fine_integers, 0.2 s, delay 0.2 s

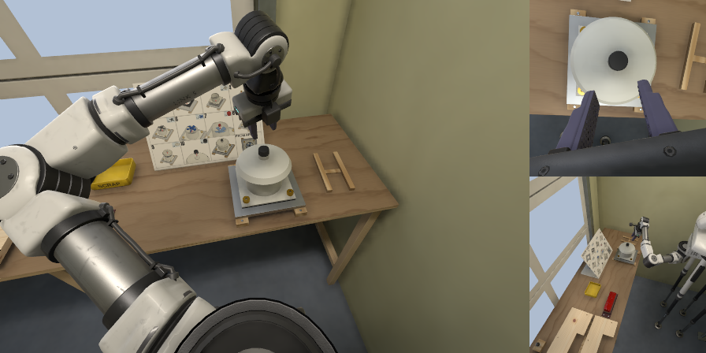R 706 -45 284, 36 -4 -93, 39 -90 19, 42. Base. Camera 249 -7 605, 68 -6 -73, -9 -100 0
70584,-4463,28377,29061,6425,5249,4159,0,0,0

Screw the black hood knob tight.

68781,-4318,29552,28728,6345,6073,4159,3,-3,0
